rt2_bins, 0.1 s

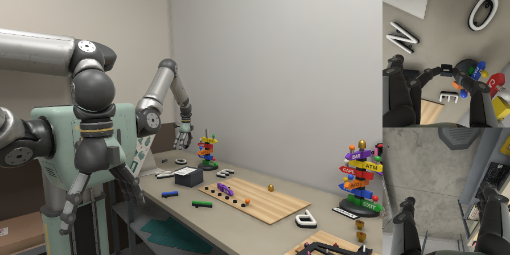R 444 -196 266, 0 0 -100, 0 100 0, 126, tips 0 -75 145, 23 74 147, 0 74 147, -23 74 147. L -136 740 166, -6 1 -100, -3 100 1, 18, tips 0 19 145, 23 -87 141, 0 -17 146, -23 -85 142. Base. Camera 880 -449 485, -63 77 -13, 78 63 -4

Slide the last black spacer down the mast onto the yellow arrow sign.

0 128 128 128 128 128 128 0 128 128 128 128 128 128 128 128 128 128 128 128 131 136 147 127 150 124 247 128 128 128 128 129 128 128 128 128 128 128 128 128 128 128
